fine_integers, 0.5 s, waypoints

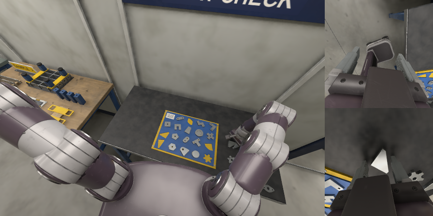R 414 -422 20, 1 -1 -100, -86 -51 0, 59. L 169 460 195, 0 0 -100, 84 -54 0, 94. Base. Camera 16 9 879, 59 8 -80, 13 -99 0
41450,-42212,2037,27258,-15587,136,5864,16875,46038,19508,-27549,-15018,10,9400,0,0,0

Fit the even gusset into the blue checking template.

41434,-42249,2013,27215,-15644,174,3264,16832,46044,19507,-27554,-15021,10,9400,20,48,-6
